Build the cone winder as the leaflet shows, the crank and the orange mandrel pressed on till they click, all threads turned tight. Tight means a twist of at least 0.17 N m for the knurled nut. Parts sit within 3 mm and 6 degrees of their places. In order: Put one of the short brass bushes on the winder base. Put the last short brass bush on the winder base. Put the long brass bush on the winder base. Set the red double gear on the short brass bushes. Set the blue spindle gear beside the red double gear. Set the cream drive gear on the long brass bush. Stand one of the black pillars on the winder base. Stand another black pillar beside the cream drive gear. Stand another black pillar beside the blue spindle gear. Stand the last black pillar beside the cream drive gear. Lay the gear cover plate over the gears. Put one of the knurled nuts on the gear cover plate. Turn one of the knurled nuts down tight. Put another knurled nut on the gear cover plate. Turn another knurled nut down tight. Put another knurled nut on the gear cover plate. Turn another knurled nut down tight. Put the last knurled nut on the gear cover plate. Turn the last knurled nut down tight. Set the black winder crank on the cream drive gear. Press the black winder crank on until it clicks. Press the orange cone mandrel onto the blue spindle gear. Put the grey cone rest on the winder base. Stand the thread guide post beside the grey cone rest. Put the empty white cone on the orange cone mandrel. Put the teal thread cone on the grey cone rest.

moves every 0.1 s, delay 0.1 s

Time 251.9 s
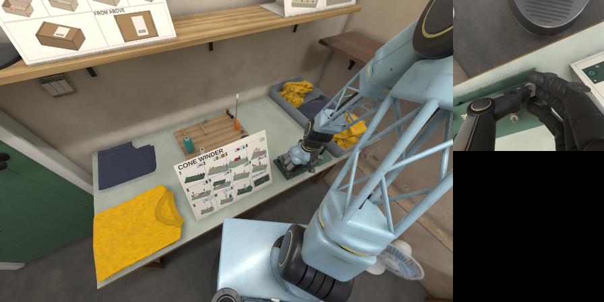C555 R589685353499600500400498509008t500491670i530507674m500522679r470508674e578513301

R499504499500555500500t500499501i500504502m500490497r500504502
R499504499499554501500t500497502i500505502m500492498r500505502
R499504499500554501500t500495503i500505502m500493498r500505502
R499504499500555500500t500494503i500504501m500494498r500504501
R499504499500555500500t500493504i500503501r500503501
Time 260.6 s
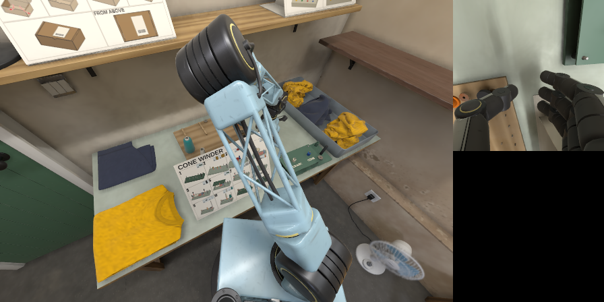C555 R555681396501600499530499405035t500469676i530528678m500528678r470528678e500541323

R454504529501489500500
R453503528501489501500
R452503527501489501500
R453502527501489501500e485514501
R452502526501490501500e484515501
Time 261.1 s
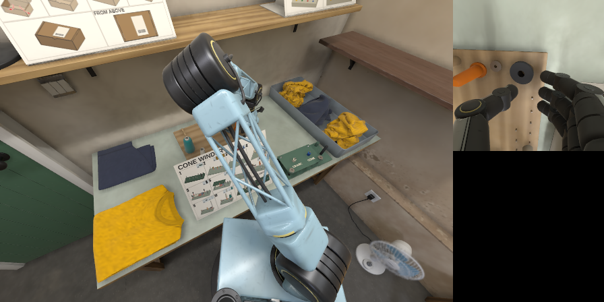C555 R530683411501600499548499413035t500469676i530528678m500528678r470528678e492548324

R452503526501490501500e486516503
R453504526501491501500
R453505527501492501500
R454505528501493501500
R455505530501492501500
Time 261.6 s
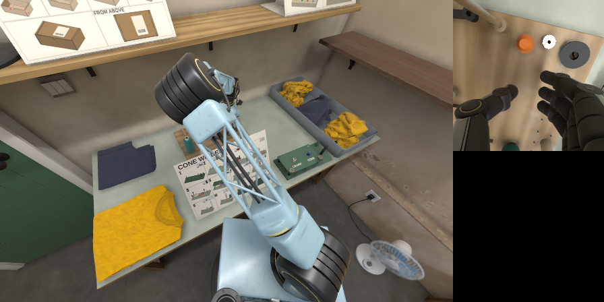C555 R506684426500600500562500422035t500469676i530528678m500528678r470528678e485557326

R456505532501491501500
R458506534501490501500
R459507535501488501500e496532520
R462508535501486501500
R466508531501487502500
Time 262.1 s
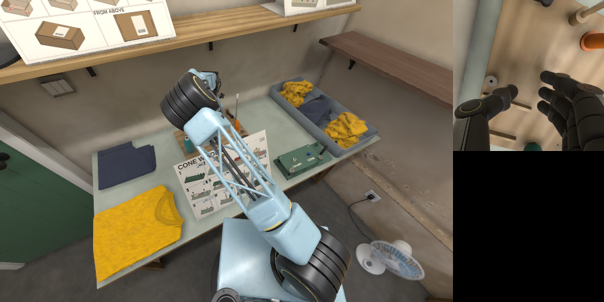C555 R483687443500600500576500435035t500469676i530528678m500528678r470528678e481571335

R473507526501489502500
R481506520501492502500
R486506514501494501500
R492505508
R496503505501498501500
